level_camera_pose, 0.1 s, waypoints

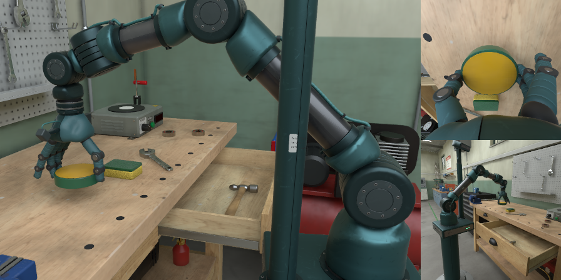R -318 332 860, 0 100 0, -96 0 28, 100, tips 0 -62 145, 35 84 143, 12 55 147, -12 56 147, -35 86 141. Camera 562, 0 28 96, 100 -1 0
R420583465500600500404500528100t500500500i500500500m500500500r500500500l500500500

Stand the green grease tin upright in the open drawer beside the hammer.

R425583470500600500404500528086t500525501i500497501m500481500r500480500l500497502
